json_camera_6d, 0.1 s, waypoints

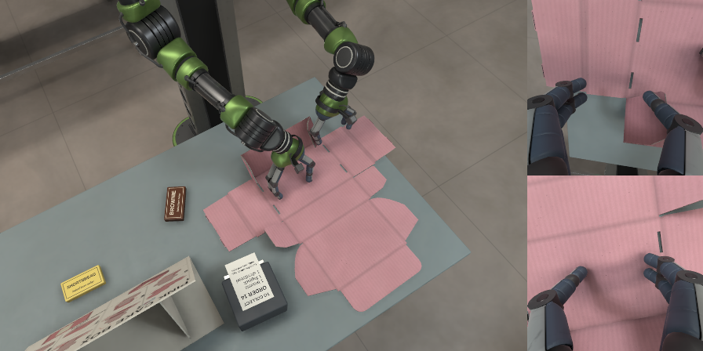R 81 25 1105, 17 74 65, -89 40 -22, 80, tips 0 -49 146, 12 48 147, -12 49 146. L 196 -125 1142, 17 52 84, -83 53 -16, 79, tips 0 49 146, 12 -48 146, -12 -48 146. Base. Camera 1004, -4 -48 -87
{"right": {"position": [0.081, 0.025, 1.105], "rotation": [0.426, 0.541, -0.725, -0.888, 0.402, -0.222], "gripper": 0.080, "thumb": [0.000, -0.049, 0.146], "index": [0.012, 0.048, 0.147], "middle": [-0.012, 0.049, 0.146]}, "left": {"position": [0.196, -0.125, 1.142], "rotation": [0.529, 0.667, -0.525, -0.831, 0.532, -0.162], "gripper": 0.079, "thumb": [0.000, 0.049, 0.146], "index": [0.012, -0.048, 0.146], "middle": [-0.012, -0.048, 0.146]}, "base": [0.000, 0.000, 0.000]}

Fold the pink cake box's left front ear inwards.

{"right": {"position": [0.081, 0.031, 1.116], "rotation": [0.432, 0.543, -0.720, -0.887, 0.402, -0.228], "gripper": 0.065, "thumb": [0.000, -0.049, 0.146], "index": [0.012, 0.048, 0.147], "middle": [-0.012, 0.037, 0.147]}, "left": {"position": [0.163, -0.117, 1.161], "rotation": [0.537, 0.743, -0.400, -0.837, 0.526, -0.148], "gripper": 0.080, "thumb": [0.000, 0.049, 0.145], "index": [0.012, -0.047, 0.147], "middle": [-0.012, -0.048, 0.147]}, "base": [0.000, 0.000, 0.001]}
